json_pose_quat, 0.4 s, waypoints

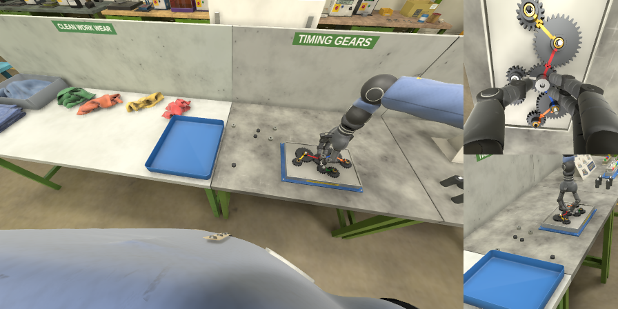R 710 -252 76, 0 0 -100, 97 24 0, 28, tips 0 -26 177, 15 25 178, -15 25 178. Base. Camera 125 20 713, 55 21 -81, 35 -93 -1
{"arm": {"position": [0.710, -0.252, 0.076], "rotation": [0.001, -0.616, -0.788, 0.001], "gripper": 0.028, "thumb": [0.000, -0.026, 0.177], "index": [0.015, 0.025, 0.178], "middle": [-0.015, 0.025, 0.178]}, "base": [0.000, 0.000, 0.000]}

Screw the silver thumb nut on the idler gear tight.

{"arm": {"position": [0.712, -0.254, 0.076], "rotation": [0.001, -0.273, -0.962, 0.000]}}
